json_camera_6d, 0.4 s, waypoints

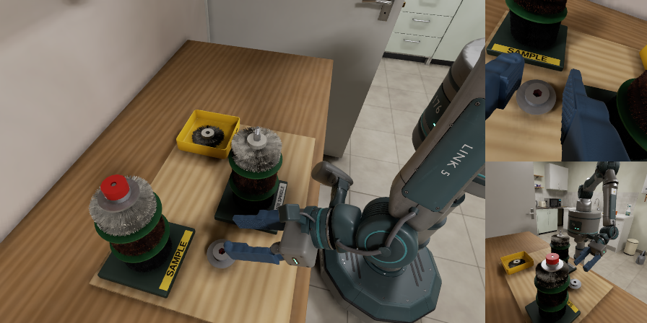R -3 119 530, -83 9 55, 34 -71 62, 43. Camera 1443, 1 -67 -74
{"arm": {"position": [-0.003, 0.119, 0.530], "rotation": [-0.443, -0.700, -0.560, 0.336, -0.709, 0.620], "gripper": 0.043}}

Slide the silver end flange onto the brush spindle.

{"arm": {"position": [-0.040, 0.167, 0.585], "rotation": [-0.442, -0.702, -0.559, 0.335, -0.707, 0.623], "gripper": 0.043}}
